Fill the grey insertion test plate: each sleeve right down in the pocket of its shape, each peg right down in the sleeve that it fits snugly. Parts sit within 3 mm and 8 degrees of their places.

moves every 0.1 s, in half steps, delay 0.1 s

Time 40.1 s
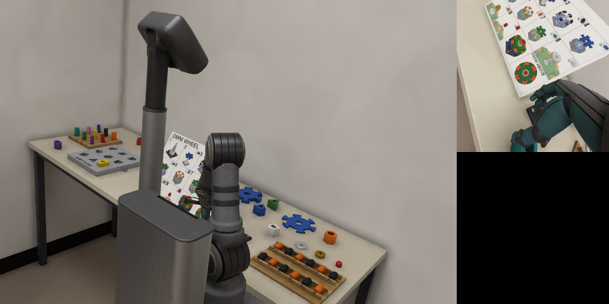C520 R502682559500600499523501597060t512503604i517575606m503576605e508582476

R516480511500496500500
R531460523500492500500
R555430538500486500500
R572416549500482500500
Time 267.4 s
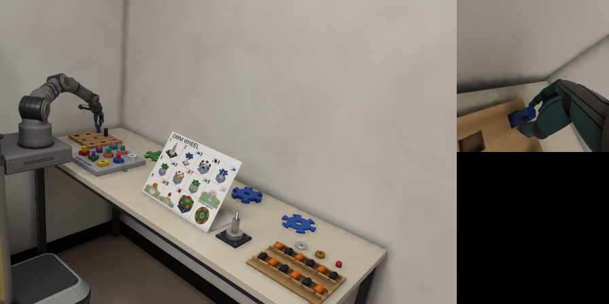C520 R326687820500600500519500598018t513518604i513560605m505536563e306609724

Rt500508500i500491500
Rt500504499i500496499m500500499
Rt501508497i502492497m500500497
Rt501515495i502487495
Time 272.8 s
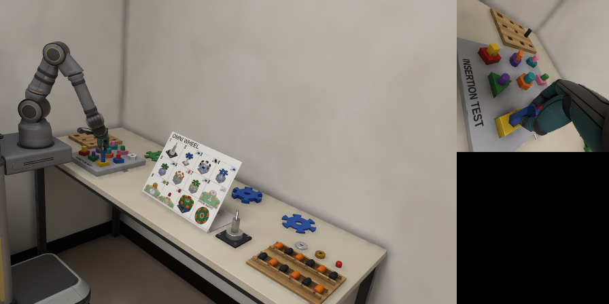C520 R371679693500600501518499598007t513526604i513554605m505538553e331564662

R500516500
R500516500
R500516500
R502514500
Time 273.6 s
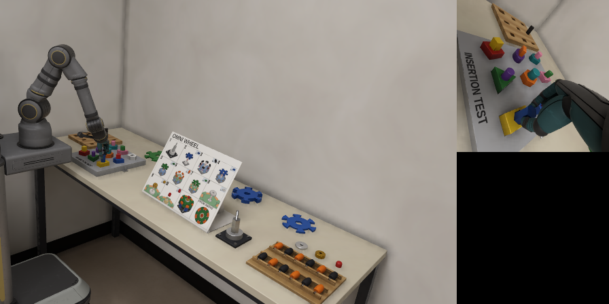C520 R371684693500600501518499598007t512526603i513554605m505538553e336566662

R500514500
R502514500
R502510500
hold
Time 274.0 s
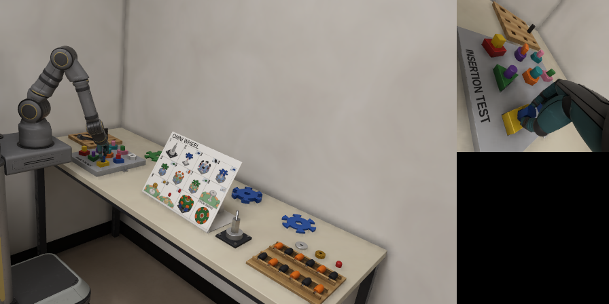C520 R371686693500600501519499598007t512526603i513554605m505538553e338567662

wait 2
R500500500t501507498i501493498
R500498500t500500501i500499500
Rt500499500i500501500
Rt500499500i500502500
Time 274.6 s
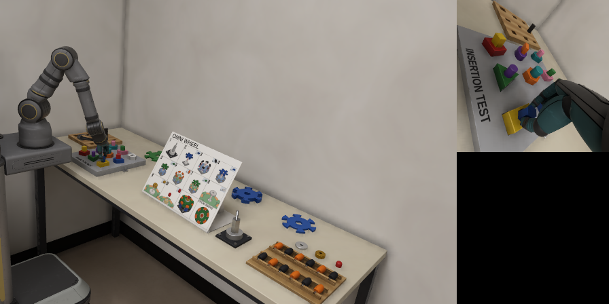C520 R371686693500600501518499598008t512525604i513554605m505538553e339567662

R500498500t500498500i500502500
R502492502t500497500i500503500
R502472502t500493500i500506500m500499503
R504452508t501496500i500502500m500500505
R511446524500502500500t501492500i500507500m500500505
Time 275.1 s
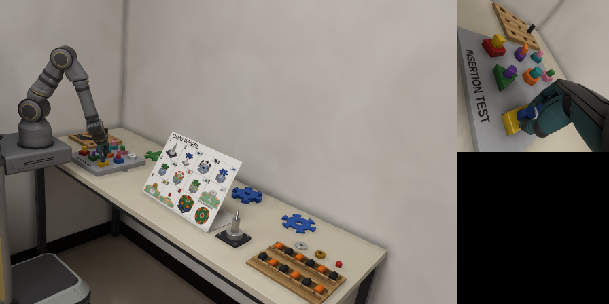C520 R371684693500600501518499598016t512520604i513559605m505537555e335565662

R520452549500504500500t501492500i500508500m500500505
R535466585500506500500m500500504
R545474618500510500500t500495500m500500504
R548480646500514500500m500500502
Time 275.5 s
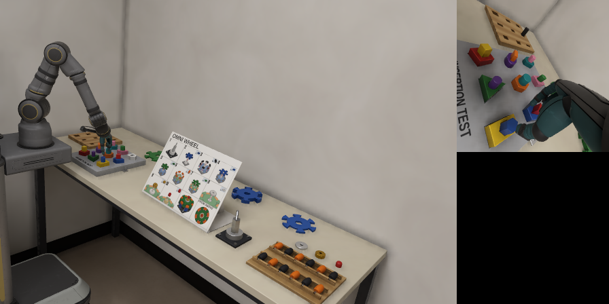C520 R374676701500600500521500598027t513512604i513567605m505537561e331564665

R544482662500516500500
R533482671500518500500
R521484675500520500500
R507484676500524498500
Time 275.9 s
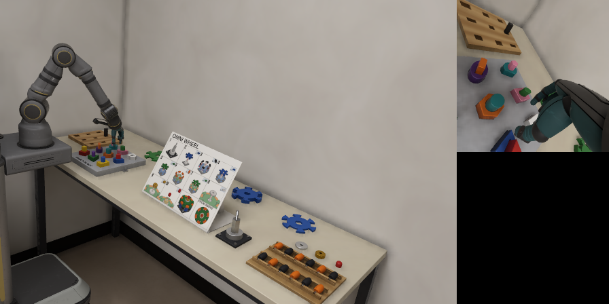C520 R381674723500600500528500596029t512511604i513568605m505537562e335566671

R493486676500526498500
R475488675502528498500
R459492670502528498500
R441498666502526498500
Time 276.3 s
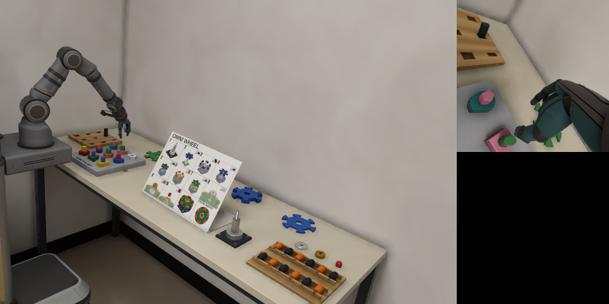C520 R381672754499600499542501591029t512511604i513568605m505537562e332572690

R426500659500526498500
R410502650500524498500
R396504644500522498500
R385506633500520496500
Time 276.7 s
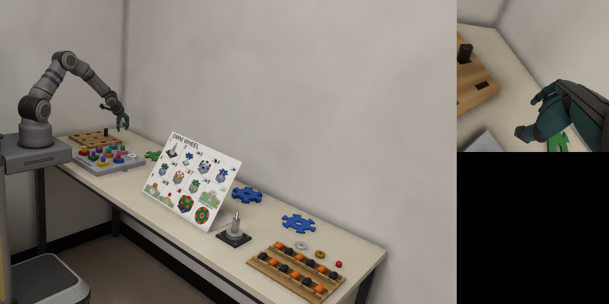C520 R371672777499600499553501585029t512511604i513568605m505537562e319579705

R377508623500518496500
R378510607500516496500e384598547
R384514591502514498500e409592532
R409524566e437578521
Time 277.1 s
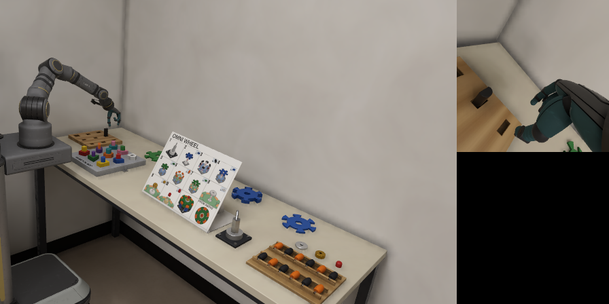C520 R350674800500600499563501578029t512511604i513568605m505537562e295597719

R438534544502506500500
R469528521
hold
R498504502
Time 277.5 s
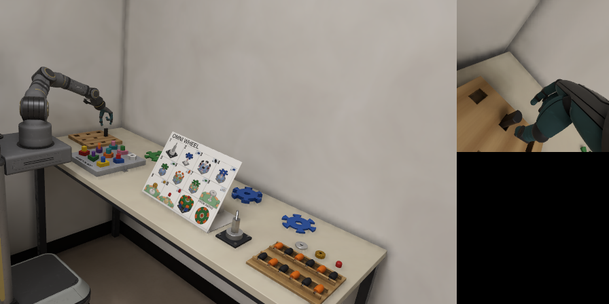C520 R340678807500600499565501576029t512511604i513568605m505537562e291604721

hold
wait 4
R502498498
R502498496
hold
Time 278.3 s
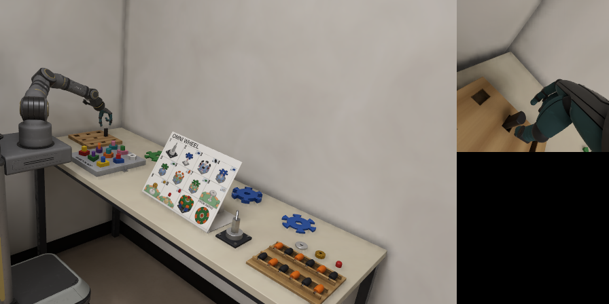C520 R340678808500600500565500576029t512511604i513568605m505537562e290605721

hold
hold
R504518500t500503500i500497500
R506534500i500498500
R506548500t501508500i501493500m500500499
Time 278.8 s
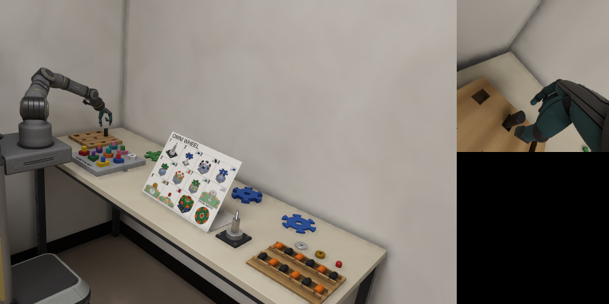C520 R340680807500600499565500576028t513512604i513567605m505537562e291606721

R504544500t500504500i500496500m500500501
R500532500t500505500i500495500m500499500
Rt499500500i499500500m500500501
Rt500504500i500496500m500500499
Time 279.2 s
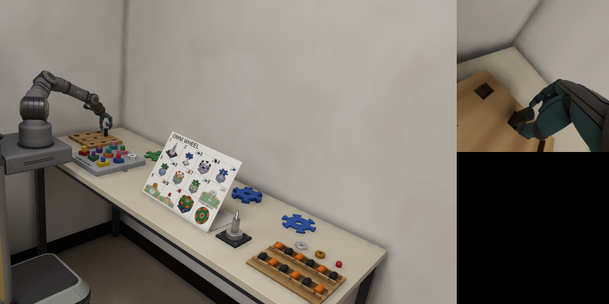C520 R340686808500600499565500576019t513517604i513561605m505536562e291609722

Rt500499500i500501500m499500500
hold
Rm500500501
Rt500505500i500495500
Rt500511500i500489500
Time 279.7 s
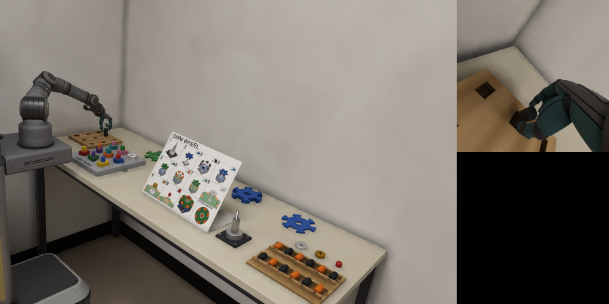C520 R340687808500600500565500576020t513517604i513562605m505536562e291609722

Rt500504500i500497500m500500499
Ri500499500m500501500
Rt500502499i500496499
Rt501509498i501489498m500500498
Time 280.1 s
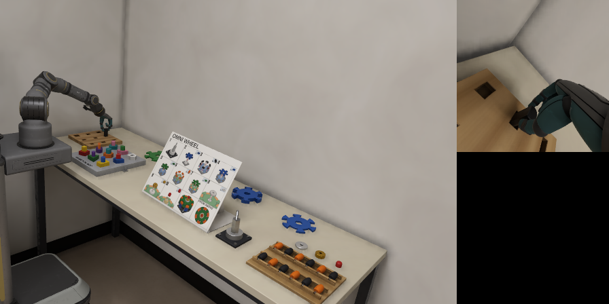C520 R340687808500600500565500576012t513522604i513556605m505537562e291609722

Rt501515496i502484495
Rt501515495m500500497
R504488496t501516495i502485495m500500497
R508468492
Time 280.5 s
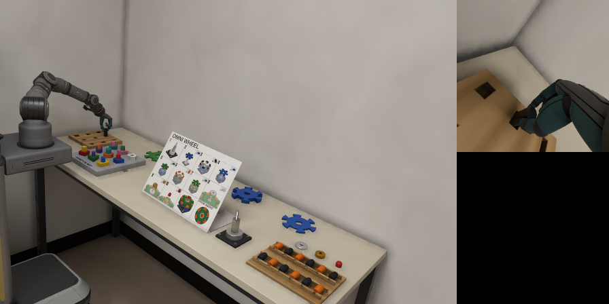C520 R340687808500600500565500576009t513524604i513554605m505537560e291609722

R525446481m500500497
R545432464
R573434439
R593444418m500500498
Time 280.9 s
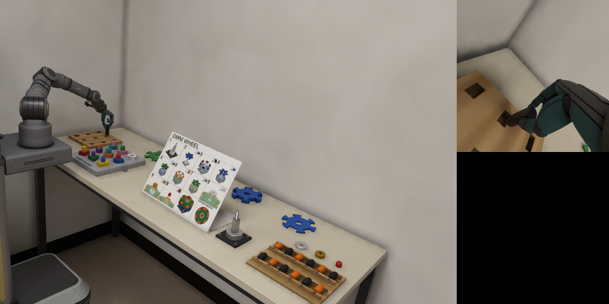C520 R346677803500600500565500576009t513524604i513554605m505537556e293600720

R606458400
R613472390
R613480382m500500498
R609486376e590424444
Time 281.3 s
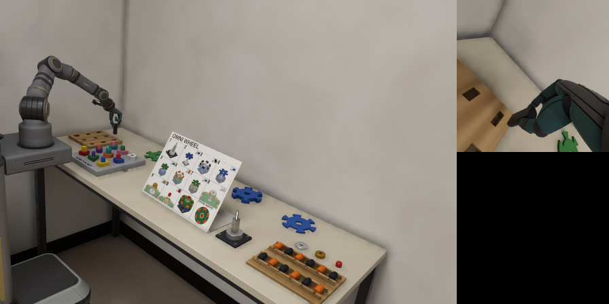C520 R361672789500600500565500576009t512524604i513554605m506537555e301589715

R605486372e593430434
R599486368e595438424
R595488366e596446414
R592490362e590454406
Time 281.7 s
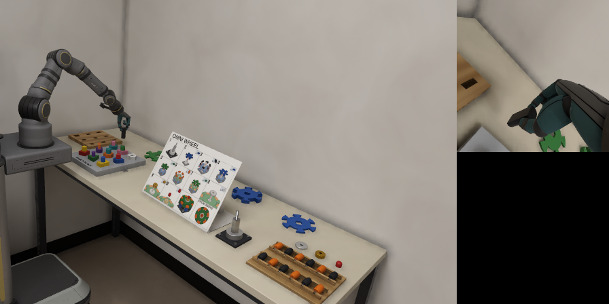C520 R377670768500600500565500576009t512524604i513554605m506537553e316577705

R586492357e584462399
R582496355e574470397
R574500359e564478400
R565504367e552488410
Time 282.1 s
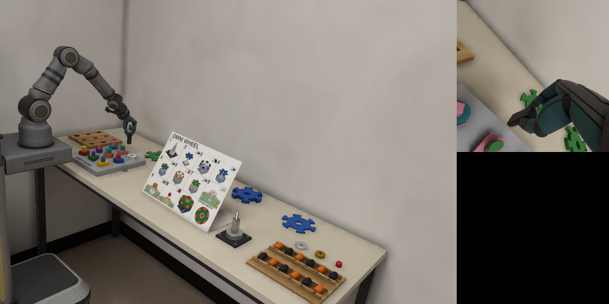C520 R392669742500600500565500576009t512524604i513554605m506537553e332569684

R550514390e543496428
R535526419e542506444
R522530451e538510461
Re527510477
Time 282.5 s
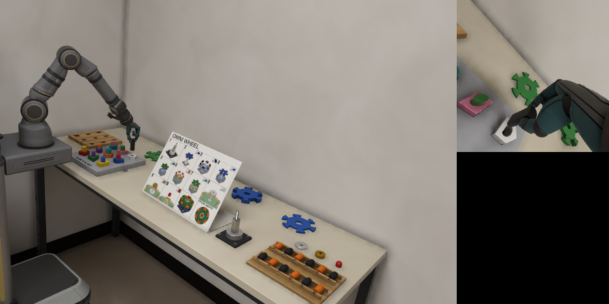C520 R398672728500600500565500576009t512524604i513554605m506537553e337569675

hold
hold
hold
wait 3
R498500500
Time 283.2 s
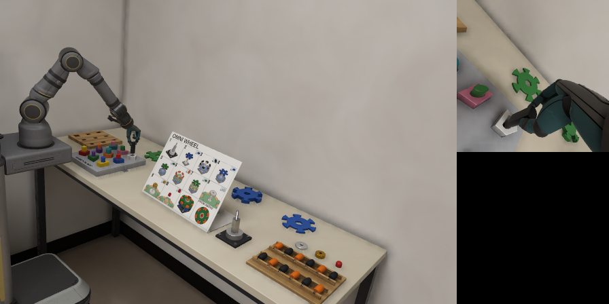C520 R399674726500600499565500576009t512524604i513554605m506537553e341570672

hold
hold
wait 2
R500504500
R500506500
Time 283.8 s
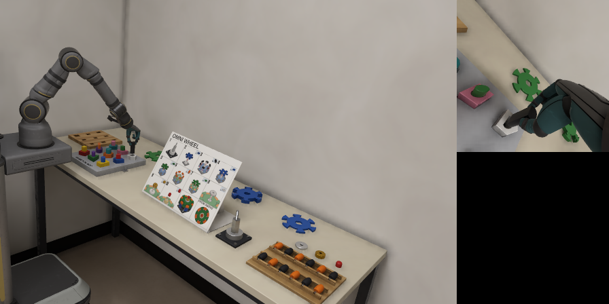C520 R398674726500600499565500576009t512524604i513554605m506537553e341570672

R500510500
R498510500502500498500
R498512500
R500512498e540522444
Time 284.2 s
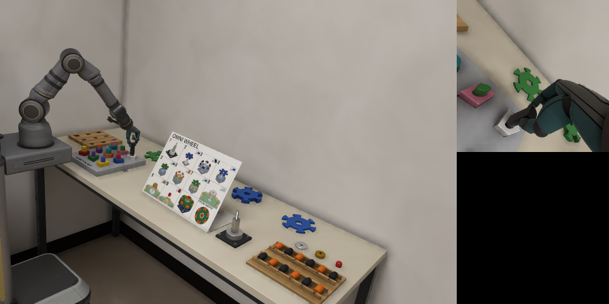C520 R398676726501600500565500576009t512524604i513554605m506537553e345571668

R502512500e534522455
R502512500e529520465
R502514502e525520473
R500514500e523518477
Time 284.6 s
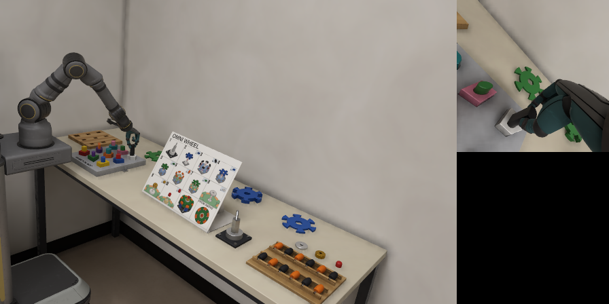C520 R398678726501600500565500576009t512524604i513554605m506537553e348574662

R500514500e521518481
R500514500e519518483
R500514502e517518487
R502514500e517518487
